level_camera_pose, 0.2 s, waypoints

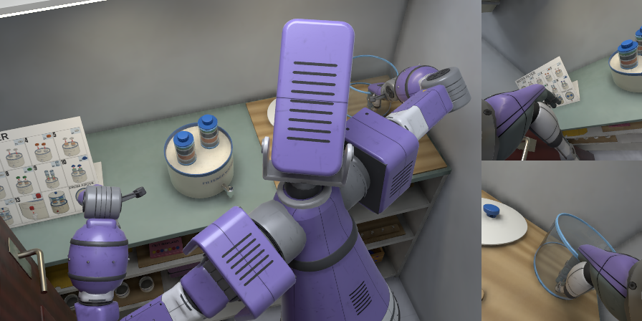R 415 1241 1210, 0 100 0, -18 0 98, 0, tips 15 41 124, 20 53 125, 3 53 125, -12 55 121. L -356 1027 657, -1 100 0, 60 0 -80, 96, tips 15 13 123, 21 -106 124, 4 -106 125, -13 -107 122. Base. Camera 1307, -2 78 63, 100 3 0
R604810552500600500482500598000t500500500i500500500m500500500r500500500 L411757414499600500560500420096t500500500i500500500m500500500r500500500 B500500500

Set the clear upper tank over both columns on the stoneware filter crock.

R604804553500600499483501598000t505534481i500480490m502490495r501497498 L411757414500600500559500420096i501500500
